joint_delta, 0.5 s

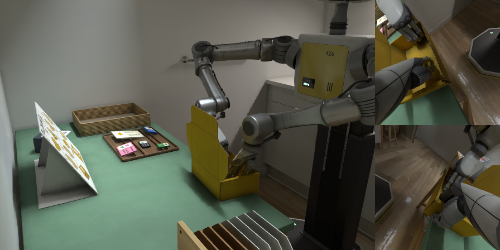R joints 71 60 -102 119 76 -22 -11, 510 -131 832, 0 0 -100, 9 100 0, 5, tips 17 40 132, 24 60 133, 6 62 133, -11 66 130. L joints 73 46 -95 112 72 -53 -2, 536 101 835, 0 39 -92, -5 92 39, 40, tips 30 -104 101, 29 -155 105, 5 -166 110, -19 -156 105. Torso joints 753. Base. Camera 1197 840 1396, -46 -83 -33, -88 48 0

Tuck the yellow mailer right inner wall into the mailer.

R507500502503508498499495t504538480i498484494m499492497r500495499 L517456476468516445514497t500500500i500500500m498507508 T499 B500500500
